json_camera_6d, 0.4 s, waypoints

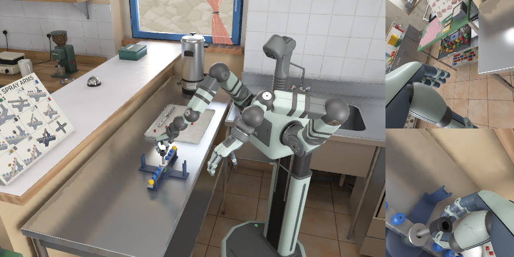R -149 113 1589, 0 87 49, -89 -22 39, 20, tips 14 22 105, 20 54 106, 5 56 105, -9 36 47. L 102 129 1105, 0 87 49, 90 -21 38, 81, tips 13 10 103, 18 -89 104, 3 -89 105, -11 -90 102. Base. Camera 1005, 0 -87 -49
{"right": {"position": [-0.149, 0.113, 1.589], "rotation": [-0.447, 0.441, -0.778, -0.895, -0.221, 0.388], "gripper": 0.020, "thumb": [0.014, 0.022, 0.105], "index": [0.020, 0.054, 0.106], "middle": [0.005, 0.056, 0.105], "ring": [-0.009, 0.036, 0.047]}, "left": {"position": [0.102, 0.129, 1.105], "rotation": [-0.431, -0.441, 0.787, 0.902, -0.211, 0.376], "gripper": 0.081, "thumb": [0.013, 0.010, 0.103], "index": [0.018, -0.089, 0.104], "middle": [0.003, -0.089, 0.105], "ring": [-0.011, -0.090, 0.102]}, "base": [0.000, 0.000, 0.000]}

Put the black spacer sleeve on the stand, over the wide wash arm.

{"right": {"position": [-0.148, 0.131, 1.599], "rotation": [-0.447, 0.440, -0.779, -0.895, -0.221, 0.388], "gripper": 0.006, "thumb": [0.015, 0.037, 0.101], "index": [0.019, 0.045, 0.104], "middle": [0.005, 0.051, 0.104], "ring": [-0.009, 0.036, 0.047]}, "left": {"position": [0.102, 0.129, 1.106], "rotation": [-0.431, -0.440, 0.788, 0.902, -0.210, 0.376], "gripper": 0.081, "thumb": [0.013, 0.010, 0.103], "index": [0.018, -0.089, 0.104], "middle": [0.003, -0.089, 0.105], "ring": [-0.011, -0.090, 0.102]}, "base": [0.000, 0.000, 0.000]}
